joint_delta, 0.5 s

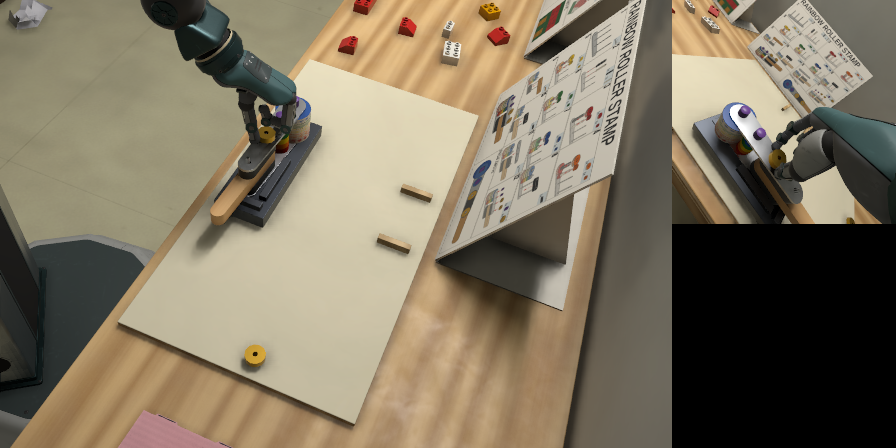R joints 21 70 127 -54 0, 417 -121 106, 0 0 -100, 93 -36 0, 5, tips 3 32 125, 26 60 125, 7 44 70. Torso joints 858. Base. Camera 289 -805 763, 22 59 -78, 97 -24 10

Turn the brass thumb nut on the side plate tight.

R500500500500500495t515509497i492492497m500500499 B500500500
